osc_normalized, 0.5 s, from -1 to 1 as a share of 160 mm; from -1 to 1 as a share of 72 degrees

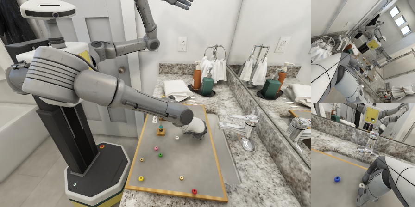R 750 -102 24, 0 33 -94, 100 7 3, 9, tips 17 33 122, 18 69 124, 7 47 80, -11 43 71. L 609 230 551, 50 -85 -19, -77 -53 35, 104, tips 9 10 133, 25 -112 135, 7 -113 135, -11 -113 131. Base. Camera 717 -609 512, -23 80 -55, 97 26 -2

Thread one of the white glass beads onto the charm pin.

[0.003, -0.003, -0.052, 0.000, 0.000, 0.000, 0.96, 0.002, 0.025, 0.000, -0.001, -0.021, 0.002, 0.000, 0.000, 0.000, 0.000, 0.000, 0.000, -0.003, -0.001, 0.002, 0.000, 0.000, 0.000, -1.00, 0.000, 0.000, 0.000, 0.000, 0.000, 0.000, 0.000, 0.000, 0.000, 0.000, 0.000, 0.000, 0.000, 0.000, 0.000]
